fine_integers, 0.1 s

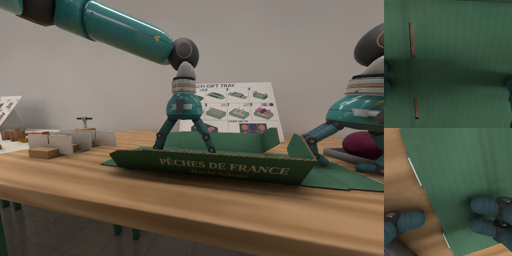R 496 -228 3, 8 12 -99, 24 96 14, 44, tips 0 -31 129, 12 30 131, -12 30 130. L 488 108 16, 1 0 -100, 1 -100 0, 126, tips 0 75 146, 12 -74 146, -12 -74 147. Base. Camera 177 20 118, 97 21 -12, 21 -98 0
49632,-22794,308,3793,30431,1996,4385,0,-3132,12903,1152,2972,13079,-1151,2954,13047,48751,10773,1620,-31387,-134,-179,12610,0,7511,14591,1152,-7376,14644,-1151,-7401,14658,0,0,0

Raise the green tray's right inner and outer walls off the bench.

49688,-22666,3,3791,30468,2040,4408,0,-3153,12990,1151,2924,13097,-1151,2973,13051,48678,11025,-80,-31320,-141,-17,11692,0,6982,14738,1152,-7184,14670,-1152,-6509,14989,-7,1,1
